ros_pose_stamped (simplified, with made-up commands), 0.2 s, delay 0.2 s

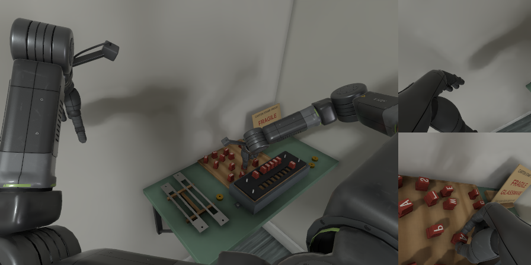R 515 -270 31, 0 0 -100, 72 -69 0, 4, tips 15 34 125, 15 62 126, 6 44 74, -10 40 66, -21 39 60. L 556 288 414, 0 0 -100, -100 0 0, 96, tips 15 12 123, 21 -106 124, 4 -106 125, -13 -107 122, -28 -104 102. Base. Camera 18 349 704, 66 -51 -56, -61 -79 0
right_pose: {position: {x: 0.5148, y: -0.2705, z: 0.0310}, orientation: {x: 0.920, y: 0.391, z: -0.001, w: 0.002}}
right_gripper: {position: 0.0040}
right_thumb: {thumb_x: 0.0148, thumb_y: 0.0336, thumb_z: 0.1248}
right_index: {index_x: 0.0153, index_y: 0.0616, index_z: 0.1258}
right_middle: {middle_x: 0.0062, middle_y: 0.0437, middle_z: 0.0743}
right_ring: {ring_x: -0.0100, ring_y: 0.0400, ring_z: 0.0658}
right_little: {little_x: -0.0215, little_y: 0.0391, little_z: 0.0595}
left_pose: {position: {x: 0.5557, y: 0.2876, z: 0.4135}, orientation: {x: 0.707, y: -0.707, z: 0.001, w: 0.000}}
left_gripper: {position: 0.0960}
left_thumb: {thumb_x: 0.0151, thumb_y: 0.0120, thumb_z: 0.1231}
left_index: {index_x: 0.0211, index_y: -0.1057, index_z: 0.1242}
left_middle: {middle_x: 0.0040, middle_y: -0.1062, middle_z: 0.1253}
left_ring: {ring_x: -0.0125, ring_y: -0.1069, ring_z: 0.1215}
left_little: {little_x: -0.0281, little_y: -0.1044, little_z: 0.1022}
base: {forward: 0.0000, left: 0.0000, turn_left: 0.000}

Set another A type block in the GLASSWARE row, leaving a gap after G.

right_pose: {position: {x: 0.5147, y: -0.2705, z: 0.0415}, orientation: {x: 0.920, y: 0.391, z: -0.001, w: 0.002}}
right_gripper: {position: 0.0000}
right_thumb: {thumb_x: 0.0168, thumb_y: 0.0495, thumb_z: 0.1190}
right_index: {index_x: 0.0176, index_y: 0.0471, index_z: 0.1202}
right_middle: {middle_x: 0.0061, middle_y: 0.0437, middle_z: 0.0713}
right_ring: {ring_x: -0.0100, ring_y: 0.0399, ring_z: 0.0628}
right_little: {little_x: -0.0205, little_y: 0.0391, little_z: 0.0565}
left_pose: {position: {x: 0.5556, y: 0.2875, z: 0.4136}, orientation: {x: 0.707, y: -0.707, z: 0.001, w: 0.001}}
base: {forward: 0.0000, left: -0.0001, turn_left: 0.000}
